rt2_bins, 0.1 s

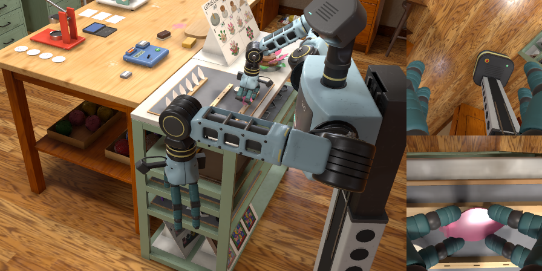R 212 -534 896, 5 -1 -100, 42 91 1, 25, tips 19 -20 109, 19 21 110, -19 20 109, -19 -19 108. L 430 349 1190, 0 0 -100, 24 -97 0, 112, tips 19 66 131, 19 -66 131, -19 -66 131, -19 66 131. Base. Camera 393 1105 1918, -1 -81 -59, -100 -1 3

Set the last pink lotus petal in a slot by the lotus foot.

0 142 122 128 132 131 128 231 128 128 128 128 128 128 128 128 128 128 128 128 128 128 128 128 128 128 0 128 128 128 128 128 128 128 128 128 128 128 128 128 128 128
